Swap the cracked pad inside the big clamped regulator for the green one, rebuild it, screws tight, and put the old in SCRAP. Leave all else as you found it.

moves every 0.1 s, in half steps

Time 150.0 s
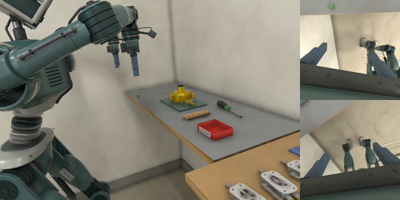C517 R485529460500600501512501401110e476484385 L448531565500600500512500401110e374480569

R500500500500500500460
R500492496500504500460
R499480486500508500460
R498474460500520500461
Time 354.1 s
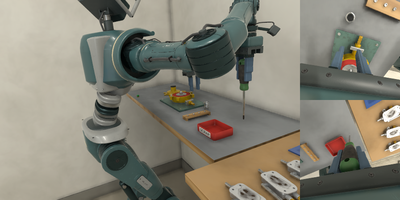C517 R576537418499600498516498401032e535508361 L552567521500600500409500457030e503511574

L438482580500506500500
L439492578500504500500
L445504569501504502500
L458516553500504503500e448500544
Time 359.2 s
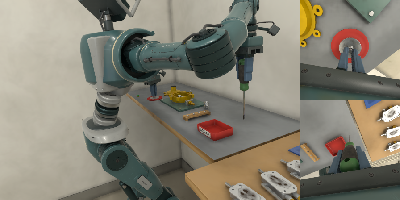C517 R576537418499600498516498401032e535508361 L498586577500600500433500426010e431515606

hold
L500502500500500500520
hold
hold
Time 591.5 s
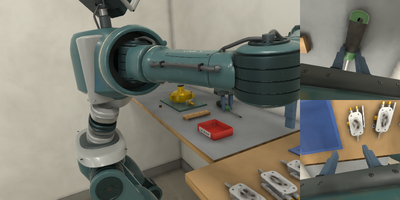C517 R596562381500600500411500454061e545513326 L587590492500600501598500520025e520528524

hold
hold
L500500500
L500502500500500500525
hold
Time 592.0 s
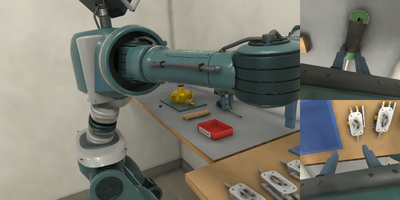C517 R596562381500600500411500454061e545513326 L587590493500600501598500521026e520528524

hold
hold
hold
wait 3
L500498500
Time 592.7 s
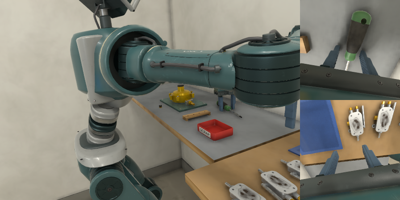C517 R596562381500600500411500454061e545513326 L587590492500600501598500521050e520528524

L500490500499500499500
L499480501
L496464501500502500500
L491448503500504500476
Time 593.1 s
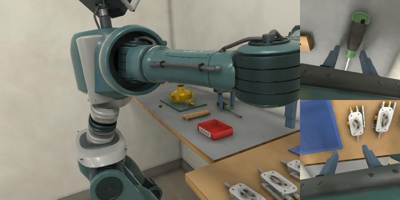C517 R596562381500600500411500454061e545513326 L587586493500600500598500520050e519527525

L469446514500510500500
L436454529499518501500
L409464544499524501500e438488591
L393472551500524500500e427484594
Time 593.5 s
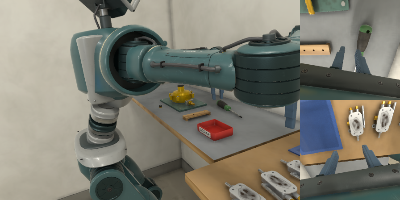C517 R596562381500600500411500454061e545513326 L574575498501600500600499508026e511523539

L385480551500522500500
L382486551500522503500
L381490552500522503500
L382494554500520503500
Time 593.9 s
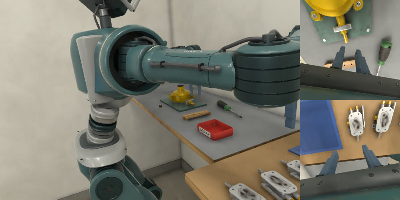C517 R596562381500600500411500454061e545513326 L550572509501600500600499491026e491521557

L382498554500520503500
L383502552499522501500
L383506552499522501500
L385512551501524501500
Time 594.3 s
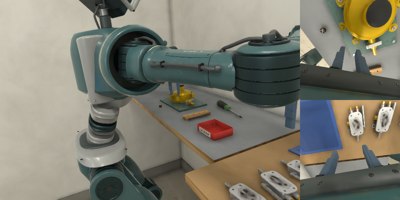C517 R596562381500600500411500454061e545513326 L524572521501600500597499476026e465519567

L399522545501524501500
L422528534499520501500
L452530522499514501500
L479530510
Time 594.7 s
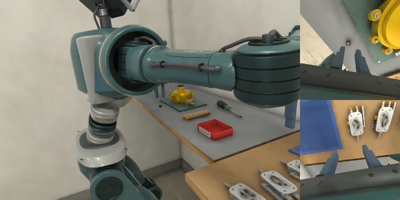C517 R596562381500600500411500454061e545513326 L507577528501600499592499462026e443516568

L496520501501502501500
L500508500
hold
hold
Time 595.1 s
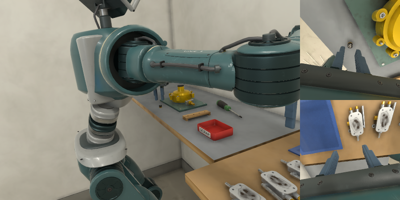C517 R596562381500600500411500454061e545513326 L506580529500600500592500461026e443517568

L500514500
L500530500
L500534500
L500530500
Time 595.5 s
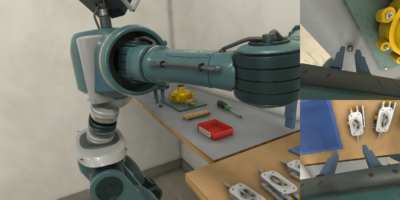C517 R596562381500600500411500454061e545513326 L506586529500600500592500461026e444519568

L499524499
L500520500
L500512500
hold
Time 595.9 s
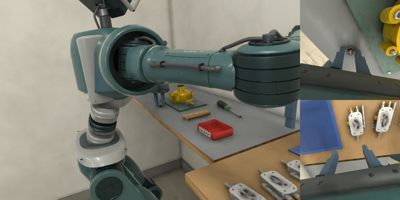C517 R596562381500600500411500454061e545513326 L506589529500600500592500461026e444520568

hold
hold
L500500500500500500486
hold
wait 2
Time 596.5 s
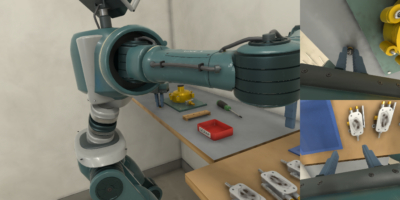C517 R596562381500600500411500454061e545513326 L506589529500600500592500461015e444520568

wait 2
L500500500500500500496
hold
L503494497
L506482492
L515470472500506500500e533494502
L530462442500514500500e566502502
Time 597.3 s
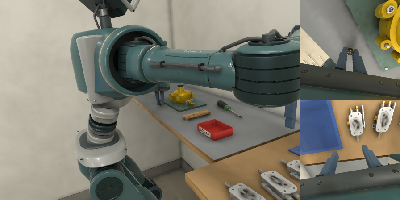C517 R596562381500600500411500454061e545513326 L508586526500600500591500460014e447519568

L545462417500518500500
L554468400500518500500
L558472393500518500500
L559476392500516500500
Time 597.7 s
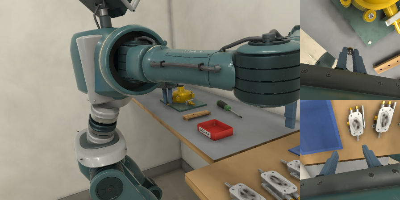C517 R596562381500600500411500454061e545513326 L519578506500600501585500447014e473524565

L558480390497516500500
L559484389497516500500e624504429
L559486389499514499500
L558488390499514499500
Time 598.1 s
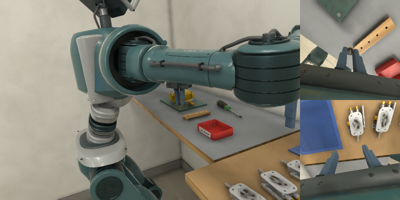C517 R596562381500600500411500454061e545512326 L532574482500600500579500438014e500525550

L558492390499514499500
L558494390499516499500
L559496389499518499500
L559502392499518499500e559490395
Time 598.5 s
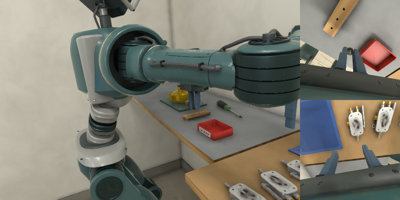C517 R596562381500600500411500454061e545512326 L545573458499600500571500429014e518526528

L554508400499518499500
L545514417499518499500
L535518441500514497500
L520520466500508497500
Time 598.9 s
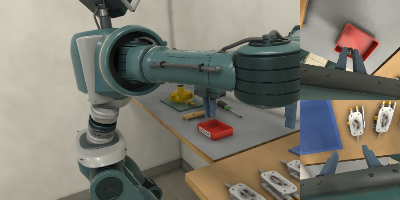C517 R596562381500600500411500454061e545513326 L554575441499600500562501422014e526525509

L509516486
L503508497
hold
hold
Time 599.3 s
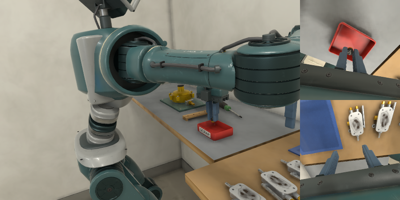C517 R596562381500600500411500454061e545513326 L556578438501600500561500421014e526526507

L503516500499496501500
L504532499499490501500
L506540497500488500500
L506540497500490500500
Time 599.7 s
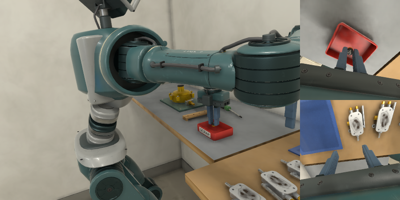C517 R596562381500600500411500454061e545513326 L556583438500600500565500424014e525529506

L501532499500494500500
L500522500
L500512500
hold
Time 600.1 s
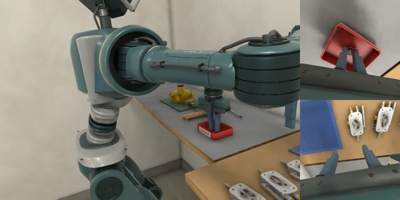C517 R596562381500600500411500454061e545513326 L557588438500600500567500426015e525532505

hold
L500500500
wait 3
L500500500500500500510
L500500500500500500509
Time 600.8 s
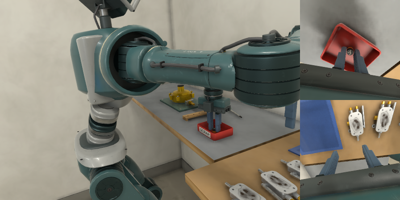C517 R596562381500600500411500454061e545513326 L557588438500600500567500426024e525532506

hold
hold
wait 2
L500496500
L500484500
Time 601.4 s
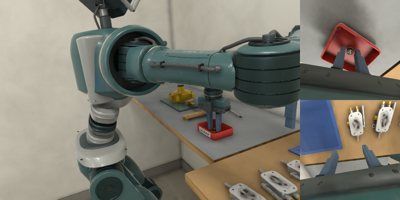C517 R596562381500600500411500454061e545513326 L557587438500600500567500426023e525532506

L500464500
L497438500
L490418496500500500540
L476410490500500500540
